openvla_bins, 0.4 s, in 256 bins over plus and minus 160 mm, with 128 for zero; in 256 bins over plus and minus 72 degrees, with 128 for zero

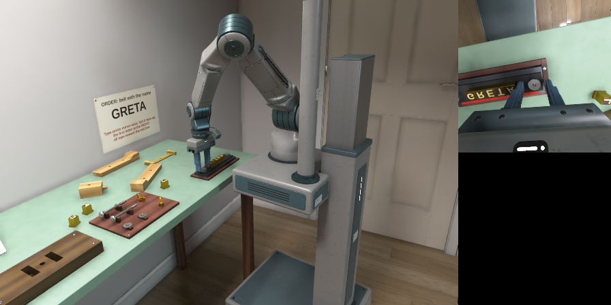R -101 53 1295, 5 93 36, -59 31 -74, 42. Base. Camera 545, -4 -93 -35

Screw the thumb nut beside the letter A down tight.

134 79 109 128 128 128 97 128 128 128
